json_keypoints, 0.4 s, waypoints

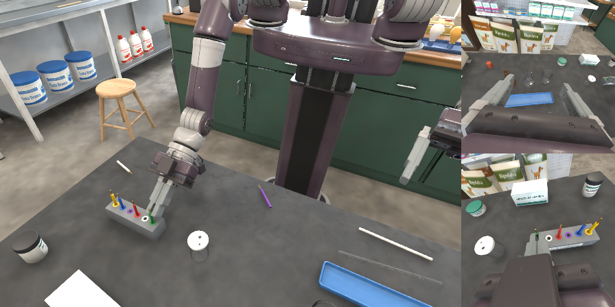R 685 -180 62, 83 0 -56, 0 -100 0, 5. L 560 294 249, 85 -17 -49, -22 -98 -4, 94. Camera 941 133 542, -68 -34 -65, -46 89 1
{"right": {"points": [585.5, -179.6, 129.5, 685.0, -167.7, 62.4, 685.0, -192.4, 62.5]}, "left": {"points": [457.7, 314.3, 308.5, 547.7, 238.3, 247.0, 572.3, 349.5, 251.2]}}

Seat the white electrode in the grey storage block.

{"right": {"points": [585.6, -179.6, 128.4, 685.0, -160.3, 61.0, 684.9, -200.0, 61.2]}, "left": {"points": [458.1, 314.3, 308.3, 548.0, 238.2, 246.8, 572.7, 349.5, 251.0]}}
